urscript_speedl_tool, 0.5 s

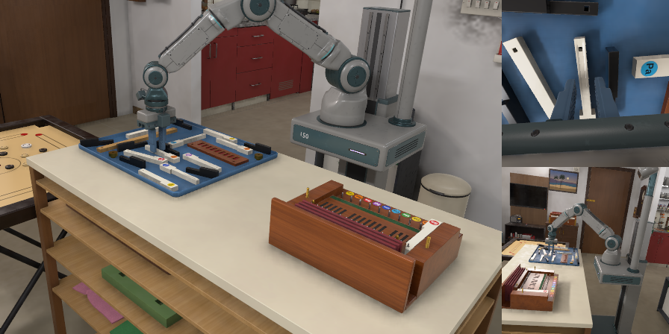R -264 524 1349, -1 100 0, 67 0 74, 23. Base. Camera 551, 2 39 92, 100 -4 0

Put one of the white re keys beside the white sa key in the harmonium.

speedl(in_tool([0.000, 0.000, 0.009, 0.00, 0.00, 0.00]), a=5)
rq_move(255)
set_base([0.000, 0.000, 0.000])
